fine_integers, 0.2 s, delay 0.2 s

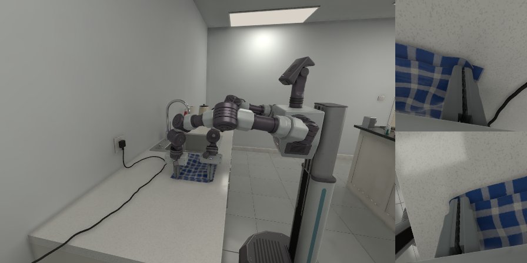R 473 246 918, 0 37 -93, 100 2 1, 2. L 647 245 915, 4 -10 -99, 100 4 4, 2. Camera 367 1038 1387, 20 -94 -26, -98 -21 1
47316,24641,91763,-19898,-20339,-3924,202,64731,24490,91541,21098,21879,-619,205

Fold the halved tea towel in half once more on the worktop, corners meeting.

47365,24901,91845,-19894,-20335,-3912,31,64760,24786,91539,21478,22267,-168,0
